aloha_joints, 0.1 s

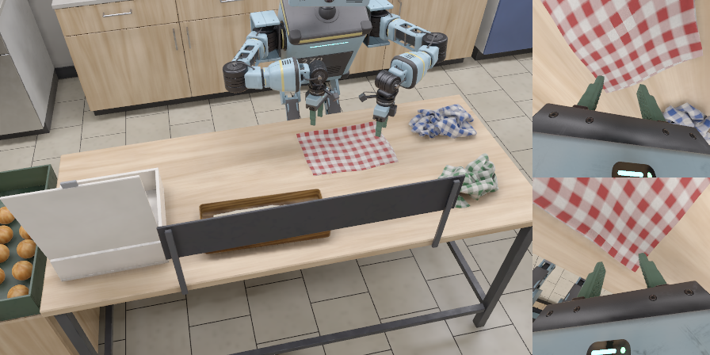R joints 125 35 -88 118 91 -92 34, 441 -118 104, 8 -1 -100, 76 -65 6, 56. L joints 129 24 -95 86 95 -87 -68, 573 104 112, 7 -1 -100, -77 64 -6, 56. Torso joints 363. Base. Camera 1966 -582 1386, -69 11 -71, 19 98 -3
[2.249, 0.425, -1.657, 1.500, 1.652, -1.512, -1.193, 0.51, 2.177, 0.611, -1.541, 2.066, 1.588, -1.603, 0.585, 0.51, 0.363, 0.000, 0.000, 0.000]

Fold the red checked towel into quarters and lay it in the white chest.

[2.236, 0.317, -1.677, 1.318, 1.679, -1.513, -1.411, 0.51, 2.160, 0.567, -1.545, 2.021, 1.595, -1.597, 0.720, 0.51, 0.364, 0.000, 0.000, 0.000]
